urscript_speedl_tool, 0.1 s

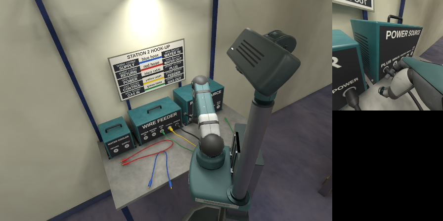R 100 994 1167, -46 82 34, 59 -1 81, 16, tips 15 25 124, 15 68 125, 7 44 74. Base. Camera 1977, -6 59 80, 100 10 0

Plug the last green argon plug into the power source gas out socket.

speedl(in_tool([0.000, 0.000, 0.000, 0.00, 0.00, 0.00]), a=5)
rq_move(214)
set_thumb([0.000, 0.000, 0.000])
set_index([0.000, 0.000, 0.000])
set_middle([0.000, 0.000, 0.000])
set_base([0.166, -0.004, -0.59])
